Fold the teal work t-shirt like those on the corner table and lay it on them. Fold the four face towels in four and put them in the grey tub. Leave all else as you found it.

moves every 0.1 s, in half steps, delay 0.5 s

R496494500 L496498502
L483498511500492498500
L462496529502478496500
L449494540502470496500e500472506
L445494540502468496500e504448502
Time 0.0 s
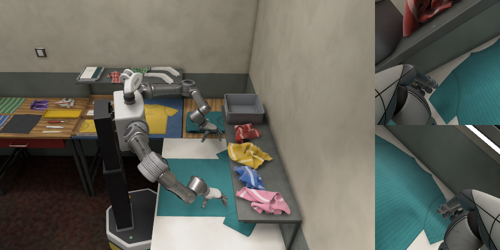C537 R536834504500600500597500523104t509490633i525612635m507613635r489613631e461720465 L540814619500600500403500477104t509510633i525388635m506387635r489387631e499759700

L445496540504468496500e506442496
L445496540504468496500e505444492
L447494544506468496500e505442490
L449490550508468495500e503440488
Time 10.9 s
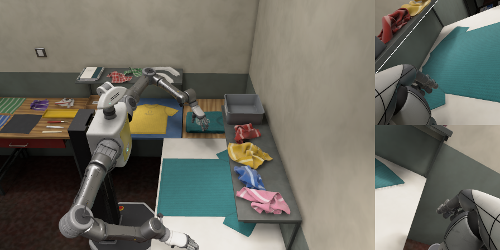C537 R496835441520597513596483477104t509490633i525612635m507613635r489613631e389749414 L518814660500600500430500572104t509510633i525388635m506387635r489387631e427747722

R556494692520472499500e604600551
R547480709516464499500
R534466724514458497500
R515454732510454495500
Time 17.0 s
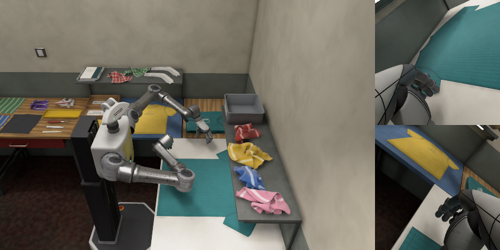C537 R462846621500600500501500600083t511501634i525600635m506601635r489601631e494796513 L529845658499600500422500563083t511498634i525400635m506399635r489399631e434781719

R494514500t500498500m500499500r500499500 L545520487500484498500t500498500i500503500m500504500r500504500
R494516500t500499500i500498500m500497500r500499500 L545520489500486498500t500502500i501500500m500501500
R494516500t500501500i500499500m500499500 L547518491502488498500t500494500i500504500m500502500
R496514500t501515498i500493499m500497499 L549514488502488498500t500499500i500501500
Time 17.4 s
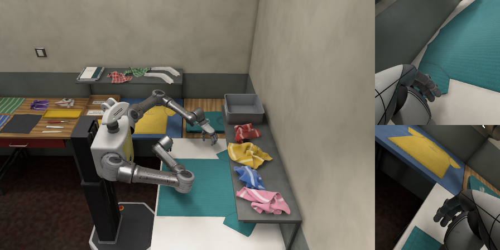C537 R461849621500600500501500600057t513514634i525587635m506588635r489588631e493799513 L539850656499600500416499554057t513486634i525413635m506413635r489412631e442790715

R496514500t500501500i500499500m500499500r500499500 L551510488500488498500t500499500
R496514500t500501500i500499500 L551506490500490498500t500499500
R494514500t499495501i500502501 L552506492502490498500t500499500
R494514500 L552506492502490498500
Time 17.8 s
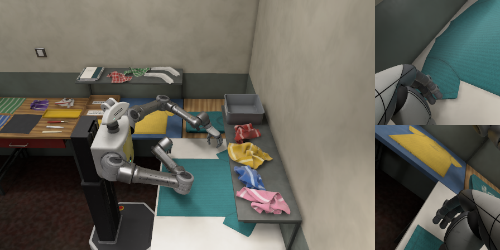C537 R461853622500600500501500600050t513516634i525583635m506583635r489583631e493802514 L550855653499600500410500545050t513483634i525417635m506417635r489418631e450798709

R496514498500500500500i500501500 L551506490502490498500
R496514498 L551506490502490498500
R496514500 L549506490500490498500
R494514500 L548504493500490498500
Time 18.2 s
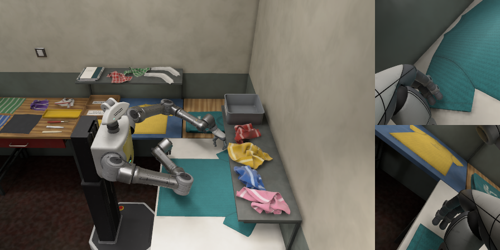C537 R460856622500600500501500600044t514521634i525581635m506582635r489582631e492804514 L561858652499600500407500537046t513481634i525418635m506419635r489418631e458802702

L530502494
Le513496489
R498498500
hold
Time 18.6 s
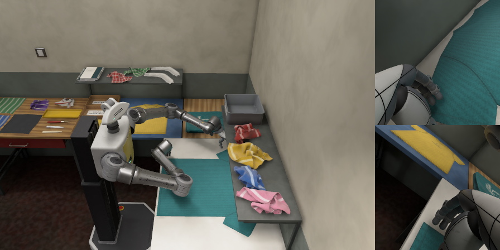C537 R460859623500600500501500600046t513520634i525582635m506582635r489582631e491807514 L573860650499600500405499530046t513480634i525418635m506419635r489418631e466805694

hold
hold
hold
L500496496
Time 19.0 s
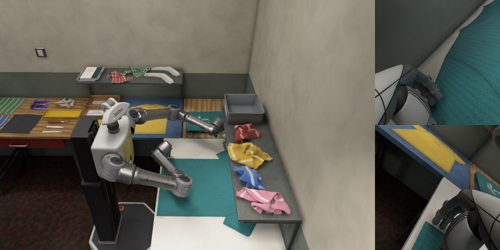C537 R459861623500600500501500600046t513520634i525582635m506582635r489582631e490809515 L578861649500600500404500527046t513480634i525418635m506419635r489418631e471806688

hold
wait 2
R498504498 L498502498
R498508498 L498508498
R498510498 L498510498
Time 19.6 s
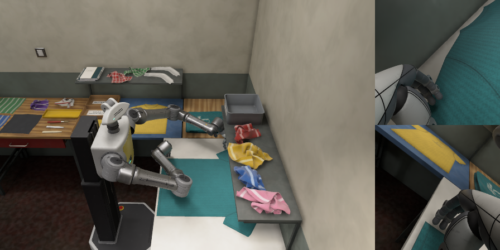C537 R459861623500600500501500600046t513520634i525582635m506582635r489582631e490809515 L578861649500600500404500527046t513480634i525418635m506419635r489418631e471805688

R498510498 L498508498
R498510498 L496508498
R498510498 L496510498
R498512498 L498510498
R500510498 L498508498
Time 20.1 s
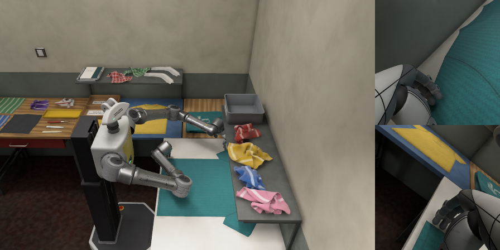C537 R459862623500600500501500600046t513520634i525582635m506582635r489582631e490810515 L578862649500600500404500527046t513480634i525418635m506419635r489418631e472806688

R500506498 L498504498
hold
hold
R498500498m500499500 L498500498
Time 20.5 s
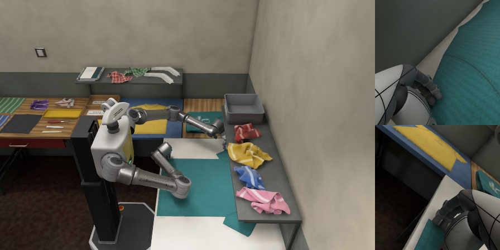C537 R459865623500600500501500600046t513520634i525582635m506582635r489582631e489811514 L578865649500600500404500527046t513480634i525418635m506419635r489418631e471807688

hold
L496500498m500499500
Rt500501500
L498500498
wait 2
R498502498 L498502498
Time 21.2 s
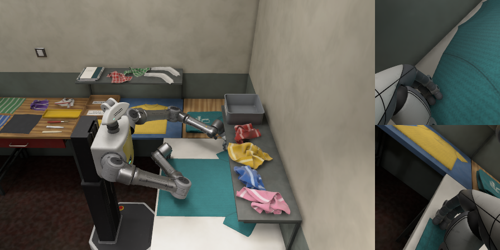C537 R459866623500600500501500600046t513520634i525582635m506582635r489582631e489812514 L578866649500600500404500527046t513480634i525418635m506419635r489418631e471808687

R498504498 L498504498
hold
R498506498 L498506498t500499500
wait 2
R500504496t501504500i500497500m500497500r500496500 Lt501496500i500503500m500503500r500504500
R500504494t501505500i500495500m500495500r500495500 Lt501495500i500504500m500504500r500505500
R499504492t501505500r500495500 L498504498i500504500m500504500r500505500
Rt501505500i500496500m500495500r500495500 Lt501496500i500504500m500504500r500505500
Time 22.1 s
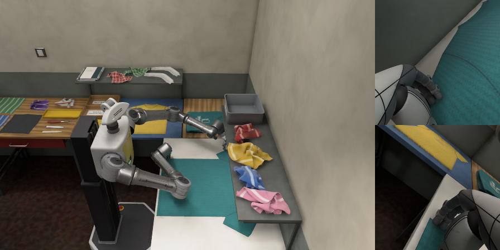C537 R459866623500600500501500600045t514520634i525582635m506581635r489582631e489812514 L578866649501600500404501527046t513481634i525418635m506418635r489418631e471808687

R498504494t501504500i500496500m500495500r500495500 L500504500t501496500i500504500m500504500r500505500
R498504494t501504500i500496500m500495500r500495500 Lt501496500i500504500m500504500r500505500
R497504492t501505500i500496500m500495500r500495500 L498504498t501496500i500504500m500504500r500505500
R497504492i500496500m500495500r500495500 L498504498t501496500i500504500m500504500r500505500
R499504492t501504500i500496500m500495500r500495500 Lt501496500i500504500m500504500r500505500
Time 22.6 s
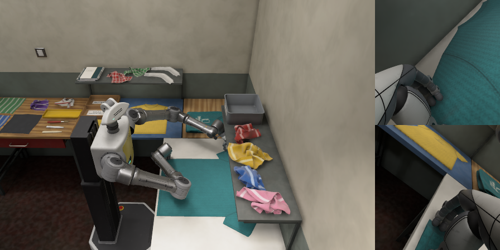C537 R459866622500600500501500600038t514523634i525577635m506577635r489577631e489812514 L578866649501600500404501527040t514477634i525421635m506422635r489423631e471808687

R500504494t501504500i500496500m500495500r500495500 L500504498t501496500i500504500m500504500r500505500
R500504494t501504500i500496500m500495500r500495500 Lt501495500i500504500m500504500r500505500
R499504492t501504500i500496500m500495500r500495500 Lt501495500i500504500m500504500r500505500
R497504492t501505500i500496500m500495500r500495500 L498504498t501495500i500504500m500504500r500505500
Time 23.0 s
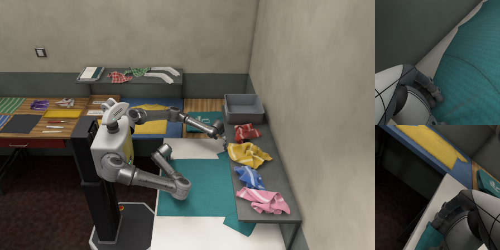C537 R459866621500600500501500600029t515527634i525573635m506571635r489571631e489812513 L579866649500600500404500527032t515474634i525426635m506427635r489429631e472808687

R498504494t501504500i500496500m500495500r500495500 L500504498t501495500i500504500m500504500r500505500
R498504494t501504500i500496500m500495500r500495500 Lt501495500i500504500m500504500r500505500
R499504492t501505500i500496500m500495500r500494500 Lt501495500i500504500m500504500r500505500
R499504492i500496500m500495500r500494500 L500504498t501495500i500504500m500504500r500506500
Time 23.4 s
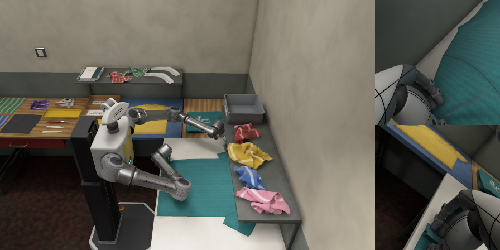C537 R459866620500600500501500600019t515531634i525567635m506565635r489565631e489812512 L579866648500600500404500527023t515470634i525431635m506432635r489436631e472808686

R498504494t501505500i500495500m500494500r500495500 Lt501495500i500504500m500504500
Rt501505500i500495500m500494499 Lt501495500i500505500m500504500
Rt501504500i500494500m500499499 Lt501494500i500505500m500504500
R500506496t500502499i500494499 Lt501494500i500505500m500504500
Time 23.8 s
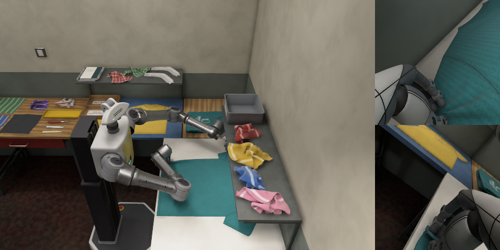C537 R459866619500600500501500600009t516535634i525562635m506559636r489558632e489812511 L579866648500600500404500527012t516465634i525436635m506437635r489442632e472808686

Rt501510497i499495498m500495498 Li500506499m500505500
Rt502522492i497490495m499491496 Lt500498499i499506499m500505500
Rt504533486i496485492m499488494 Lt501493498i499503499m500501499
Rt504536484i496482491m499487494 Lt503480493i497509496m500504497
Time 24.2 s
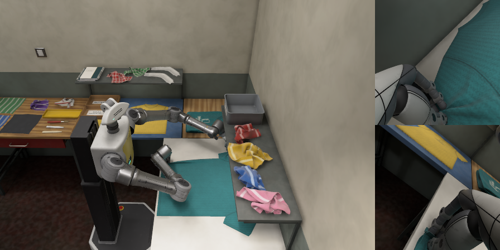C537 R459866618500600500501500600002t516538635i525558636m507555636r489552632e489812510 L580866648500600500404500527003t517460635i525441635m506442635r489448632e472808686

Rt504535484 Lt504468487i496514493m499507495
Rt504535484 Lt505461482i496517491m499510494
Rt504535484 Lt505462482m499509495
R500500496t504535484 L498500498500500496500t505464483
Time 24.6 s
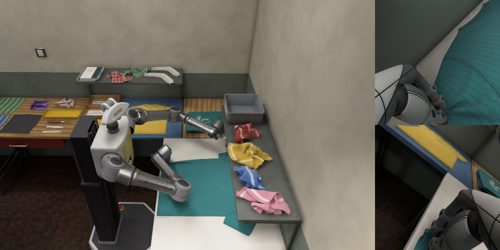C537 R459866618500600500501500600000t517539635i525555636m507555636r489552632e489812510 L580866648500600500404500527000t517460636i526445636m507445636r489448632e473808685

R500490494504500500500t504535484 L495488492497502490500t504465483
R497482492508500499500t504535484 L495478486495502484500t504466483
R497476490508500501500t504535484 L495472482495502480500t504466483
R497476488508500501500t504535484 L495470480495504480500t504466483
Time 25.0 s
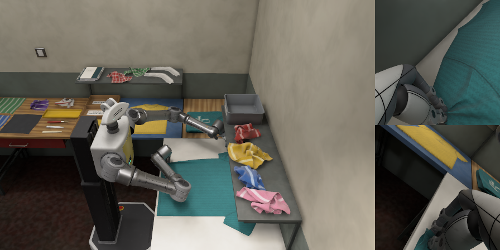C537 R459866618500600500501500600000t517539635i524555635m509556636r489552632e489812510 L580866648500600500404500527000t517457635i524446636m506446634r489448632e473808685

R497478488508500499500t504535484 L494472478495504482500t504466483
R497480488508500499500t504535484 L496474474495504482500t504466483
R497480486506500500500t504535484 L496476474495504482500t504466483
R499482486506500500500t504535484 L496476472495504480500t504466483
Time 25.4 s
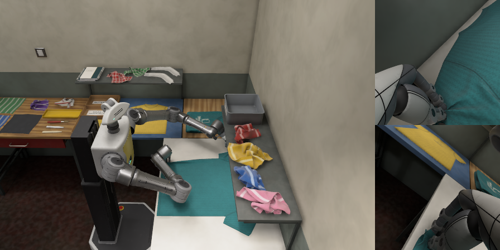C537 R460864617500600503501497600000t517540635i524555635m509556637r489552632e488813507 L580864647506600498404507528000t518455635i524443636m506446634r489448632e470809688

R499486486508500499500t504535484 L494476466495504480500t504466483
R497490484510500501500t504535484 L493474460493502482500t504466483
R499490484510500501500t504535484e494504470 L495474456493502482500t504466483
R499488486508500499500t504535484 L497476456495504482500t504466483
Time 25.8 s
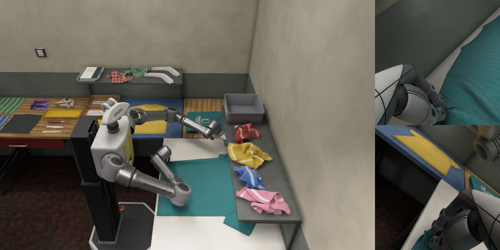C537 R459859615500600508501492600000t517540635i524555635m509556637r489552632e488813503 L579858642520598494407521530000t518455635i524443636m506446634r489448632e466812690

R497490486508500499500t504535484 L497476458495504482500t504466483
R497492488508500499500t504535484 L496480466495502486500t504466483
Rt504535484 L497490482497502492500t504466483
Rt504535484 Lt504466483
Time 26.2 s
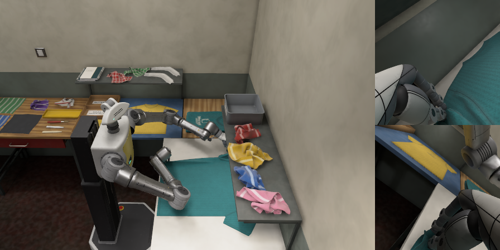C537 R459856613500599514501486599000t517540635i524555635m509556637r489552632e487814497 L579853635533594489411534531000t518455635i524443636m506446634r489448632e462818690

Rt504535484 L498500500t504466483
Rt504535484 Lt504466483
Rt504535484 Lt504466483
Rt504535484 Lt504466483
